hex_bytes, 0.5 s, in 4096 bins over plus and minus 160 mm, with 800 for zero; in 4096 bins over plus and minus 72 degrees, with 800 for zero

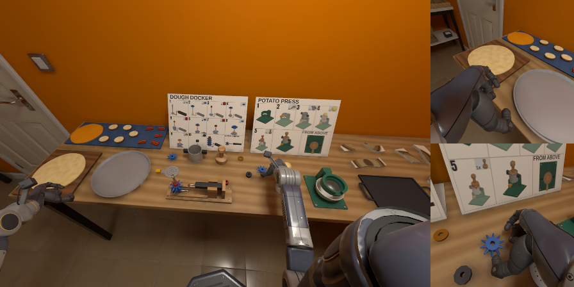R 253 659 466, -35 87 36, 72 1 69, 37, tips 15 11 113, 15 82 114, 6 43 74, -10 40 66, -22 39 60. L -560 575 304, 31 79 53, 86 0 -51, 30, tips 16 -16 107, 16 -77 108, 6 -43 74, -10 -40 66, -21 -39 59. Base. Head -12 46. Camera 694, 0 72 70, 100 0 0

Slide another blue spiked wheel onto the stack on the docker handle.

8378029517F77F57FB9EA800800800800800800800800800800800800800800800800800800800800800B01800800800800800800800800800800800800800800800800800800800800
